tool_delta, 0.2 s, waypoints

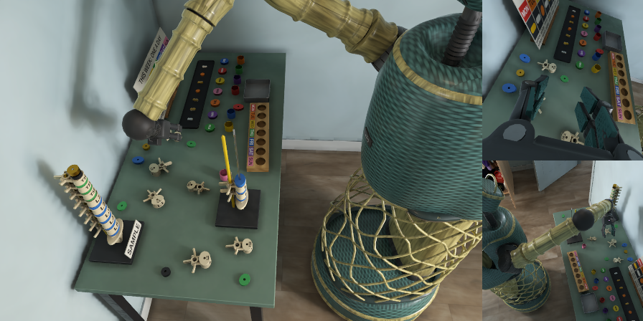R -304 867 854, 10 78 62, 99 -2 -14, 60. Base. Camera 1063, -5 77 64, 100 7 0

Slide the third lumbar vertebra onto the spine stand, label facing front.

R476464520490502514500
